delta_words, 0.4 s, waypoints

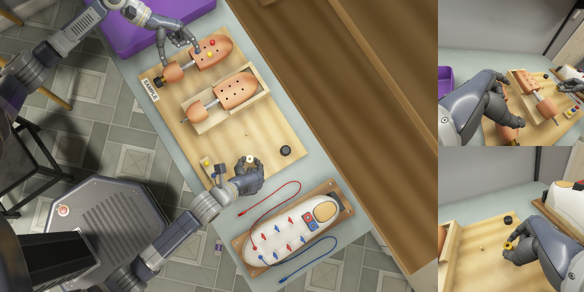R 106 1280 171, 7 73 68, 99 0 -10, 8, tips 15 29 125, 16 60 126, 6 44 65, -10 42 58, -21 41 53. L -94 1197 460, 33 58 -75, -92 0 -40, 59, tips 15 3 124, 15 -97 125, 6 -44 74, -10 -40 66, -21 -39 60. Base. Camera 1329, 1 99 16, 100 -1 0

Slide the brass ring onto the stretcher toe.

R left 35 up 36 away 13 tipnear 16 ccw 23 tipright 2 close 8t501508498i501492498m500500500r501500500l501499500 L right 0 close 1t500500500i500500500m500500500r500500500l500500500 B500500500
